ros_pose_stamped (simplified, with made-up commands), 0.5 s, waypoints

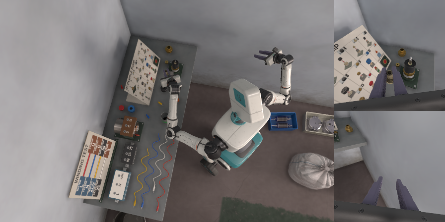R 288 -556 166, 73 -6 -68, -8 -100 0, 41. L 667 32 221, 71 -38 -59, -47 -88 0, 17. Base. Camera 51 539 1912, 23 -17 -96, -71 -70 -4
right_pose: {position: {x: 0.2878, y: -0.5560, z: 0.1657}, orientation: {x: 0.916, y: -0.037, z: 0.398, w: 0.017}}
right_gripper: {position: 0.0410}
left_pose: {position: {x: 0.6668, y: 0.0320, z: 0.2211}, orientation: {x: 0.865, y: -0.219, z: 0.438, w: 0.109}}
left_gripper: {position: 0.0171}
base: {forward: 0.0000, left: 0.0000, turn_left: 0.000}

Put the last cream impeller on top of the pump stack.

right_pose: {position: {x: 0.2879, y: -0.5560, z: 0.1658}, orientation: {x: 0.917, y: -0.037, z: 0.397, w: 0.017}}
left_pose: {position: {x: 0.6988, y: -0.0923, z: 0.2090}, orientation: {x: 0.850, y: -0.270, z: 0.432, w: 0.136}}
left_gripper: {position: 0.0131}
